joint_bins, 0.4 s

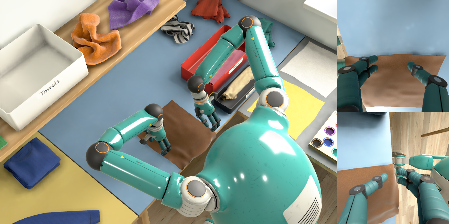R joints 128 71 -107 133 -68 67 79, 303 -161 54, -34 0 -94, -94 2 34, 21, tips 0 -19 145, 12 18 147, -12 19 147. L joints 125 51 -95 117 -84 71 85, 417 50 49, -1 0 -100, 99 -10 -1, 65, tips 0 41 146, 12 -41 147, -12 -41 147. Torso joints 361. Base. Camera -255 687 1614, 39 -42 -82, -76 -64 -4

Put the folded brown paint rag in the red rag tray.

136 132 134 121 122 134 130 51 128 126 128 128 130 128 128 130 128 130 125 132 112 136 134 115 95 128 123 128 128 132 128 128 132 128 128 128 128 128
